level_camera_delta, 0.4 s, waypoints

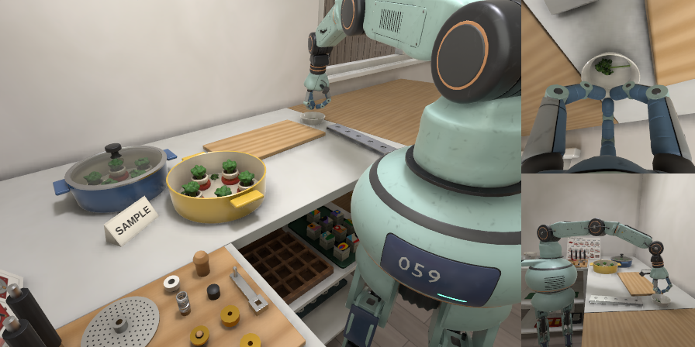R 204 332 1140, -1 98 21, -95 -7 29, 8, tips 0 -13 133, 10 5 132, -10 6 132. Base. Camera 395, -2 48 88, 100 4 0

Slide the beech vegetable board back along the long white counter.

R470490420495521504502t500500500i501500501m499501500 B500500500
